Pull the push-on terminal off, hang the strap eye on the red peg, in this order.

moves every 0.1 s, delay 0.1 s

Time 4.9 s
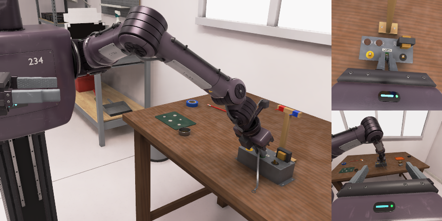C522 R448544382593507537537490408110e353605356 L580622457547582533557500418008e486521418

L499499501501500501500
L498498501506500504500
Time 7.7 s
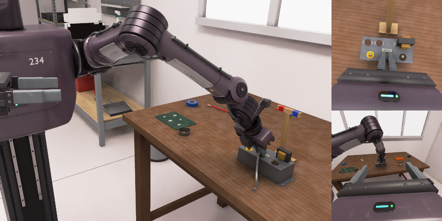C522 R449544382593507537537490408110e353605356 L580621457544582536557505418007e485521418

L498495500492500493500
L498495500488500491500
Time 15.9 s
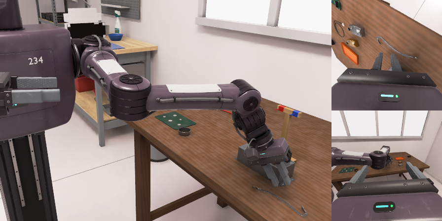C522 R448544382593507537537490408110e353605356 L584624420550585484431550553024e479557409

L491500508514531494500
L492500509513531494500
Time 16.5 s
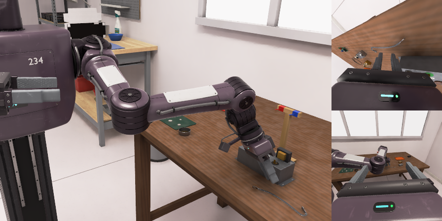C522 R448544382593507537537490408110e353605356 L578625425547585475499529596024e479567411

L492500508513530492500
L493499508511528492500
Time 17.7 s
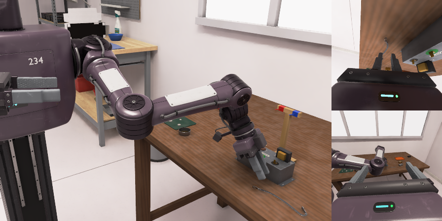C522 R448544382593507537537490408110e353605356 L574626430544584469557500582024e480571413

L499514501500484499500
L499515501500485499500
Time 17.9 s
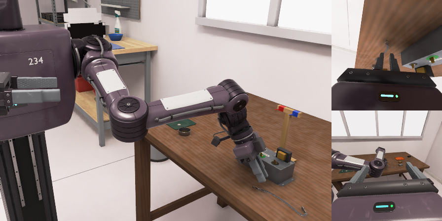C522 R448544382593507537537490408110e353605356 L574629430547584474548500587016e476572412

L499514500500489499500
L500512501500494499500
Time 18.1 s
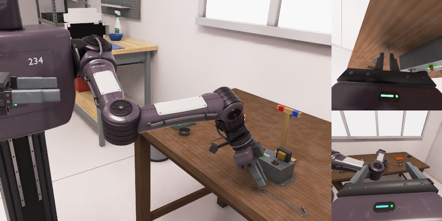C522 R448544382593507537537490408110e353605356 L574631430550584478540500592016e472574410

L500509501
L499505501
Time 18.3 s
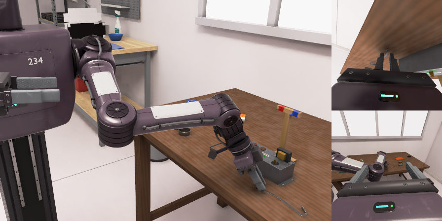C522 R448544382593507537537490408110e353605356 L574635430551584482534500594016e470575410

hold
hold
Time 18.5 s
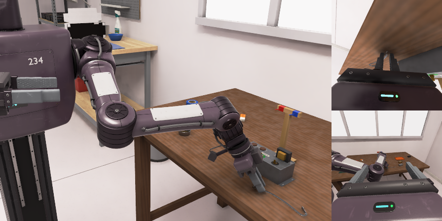C522 R448544382593507537537490408110e353605356 L574636430552584482533500594016e470575410

hold
L499499500500500500484
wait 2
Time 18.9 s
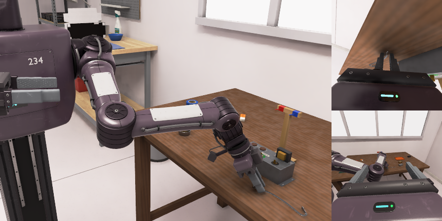C522 R448544382593507537537490408110e353605356 L574637430552584482533500594016e470575410

hold
hold
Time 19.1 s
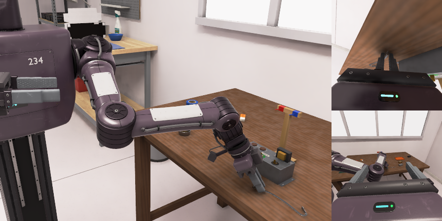C522 R448544382593507537537490408110e353605356 L574637430552584482533500594005e470575410

hold
L500495501
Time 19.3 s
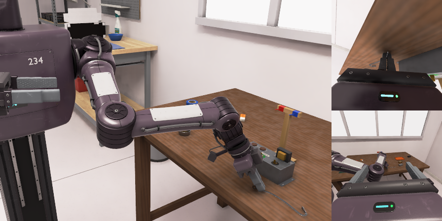C522 R448544382593507537537490408110e353605356 L574637430552584482533500594002e470575410

L500488501
L499479501e504489498
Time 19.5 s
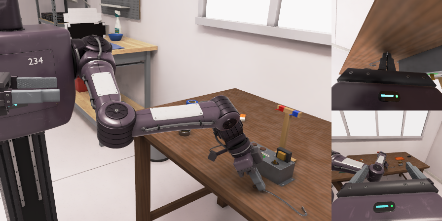C522 R448544382593507537537490408110e353605356 L574635430552584482533500594002e470575410

L499473501
L499473500
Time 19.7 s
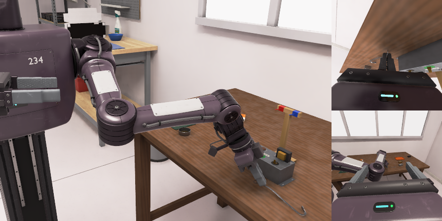C522 R448544382593507537537490408110e353605356 L574630430552584482533500594001e470573409

L499480501
L500487501
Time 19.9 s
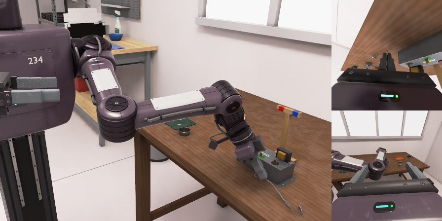C522 R448544382593507537537490408110e353605356 L574625430552584482533500594001e471571409

hold
hold
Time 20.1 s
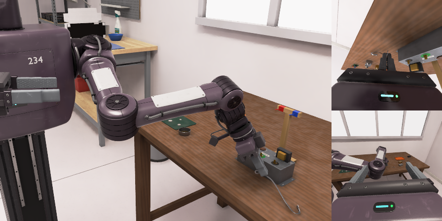C522 R448544382593507537537490408110e353605356 L574623430552584482533500594001e472569409

hold
hold
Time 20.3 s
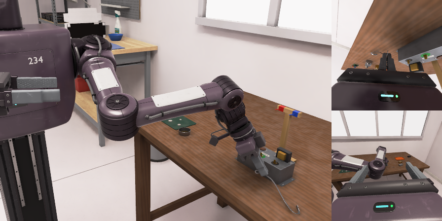C522 R448544382593507537537490408110e353605356 L574623430552584482533500594001e472569409

hold
hold
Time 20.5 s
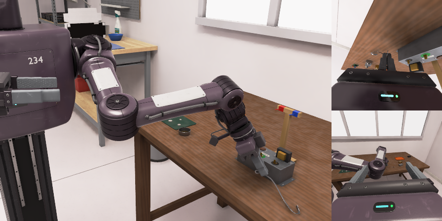C522 R448544382593507537537490408110e353605356 L574623430552584482533500594001e472569409

hold
L499498501499499500500
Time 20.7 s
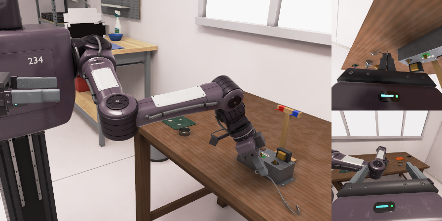C522 R448544382593507537537490408110e353605356 L574623430552584482533500594001e472569409

L498493503496495501500
L498487505493489503500
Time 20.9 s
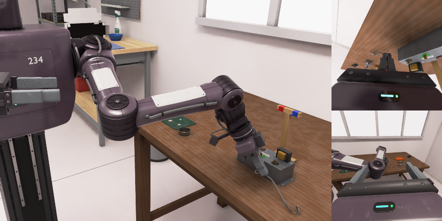C522 R448544382593507537537490408110e353605356 L574623430552584482532500595001e472569409

L497479509488483505500
L496473511484477506500e512474499
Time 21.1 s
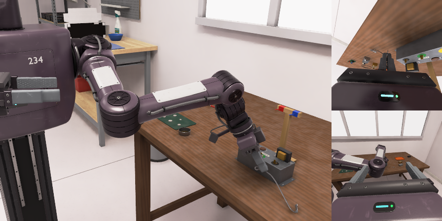C522 R448544382593507537537490408110e353605356 L574619431551584482521508597001e473567408

L496470512481474507500e513458498
L496468513480473507500e513445499
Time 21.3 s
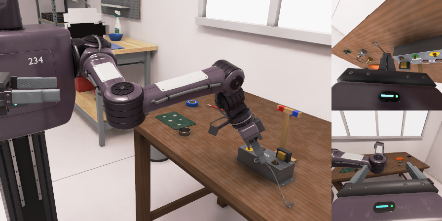C522 R448544382593507537537490408110e353605356 L573613434551584480502522597001e475562408

L496467513480472508500e509438504
L495468513481472509500e507438509
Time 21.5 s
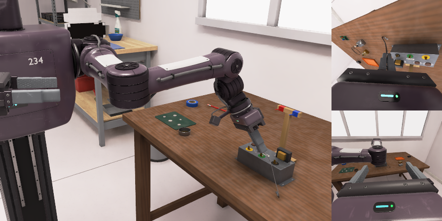C522 R448544382593507537537490408110e353605356 L573606437551583478480537591001e478549408

L495467514481472509500e505439515
L495468514480472509500e502442519
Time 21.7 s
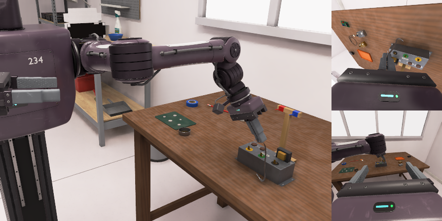C522 R448544382593507537537490408110e353605356 L572599439550583476458547578001e480535410

L497470514481472509500e503456520
L499474515481472510500e505468519
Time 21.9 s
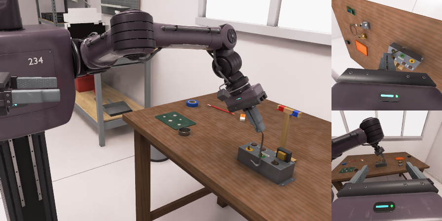C522 R448544382593507537537490408110e353605356 L571594442550583475444553564001e481522414

L501479517481472510500e506467524
L502482518481473510500e507470526
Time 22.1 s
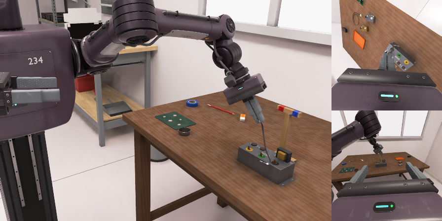C522 R448544382593507537537490408110e353605356 L571587446549583473425555535001e482515419

L503486519481473510500e509479524
L505489520481472510500e511484523
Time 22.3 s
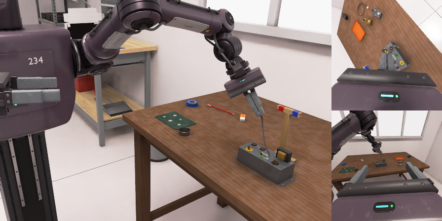C522 R448544382593507537537490408110e353605356 L572583450548583471416553511002e483507425

L507492521481472510500e513487525
L508495522482473511500e513489527
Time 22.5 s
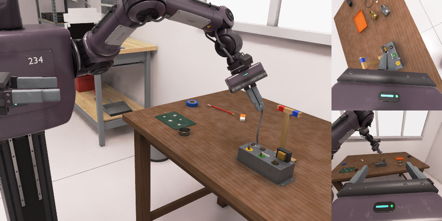C522 R448544382593507537537490408110e353605356 L573581454548582469412545484002e485503430

L509497522482473511500
L509500523482473511500
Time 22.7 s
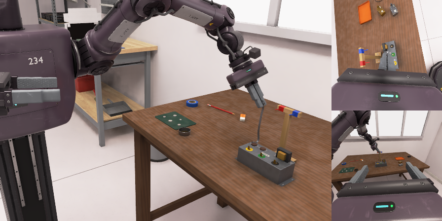C522 R448544382593507537537490408110e353605356 L575581459547582467414533461001e488501436

L511509522483475511500
L514519520486479509500
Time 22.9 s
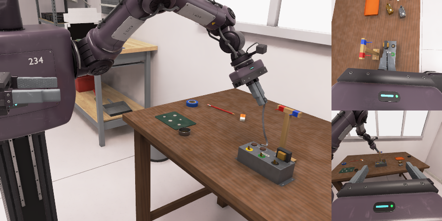C522 R448544382593507537537490408110e353605356 L578581464546582466422519440002e491499443

L515526516490485506500
L515527512494491504500
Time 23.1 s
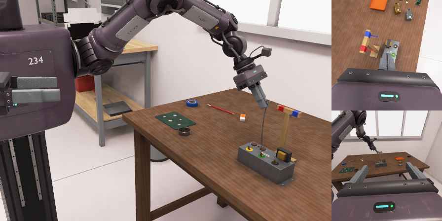C522 R448544382593507537537490408110e353605356 L582587468546581464431507428002e496500449

L514518510497496502500
L511508509
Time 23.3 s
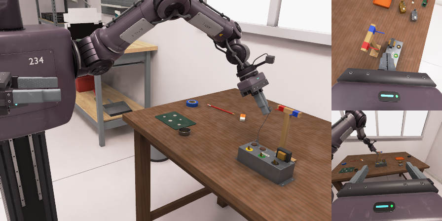C522 R449544382593507537537490408110e353605356 L584592470545581464434503425001e501503453

L505501505500499499500
hold
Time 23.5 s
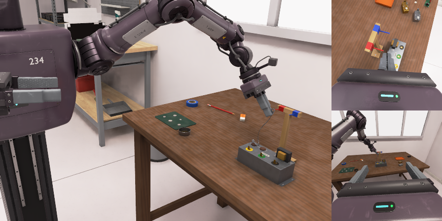C522 R449544382593507537537490408110e353605356 L588594472546581464435502424001e503506456

L499498500
hold
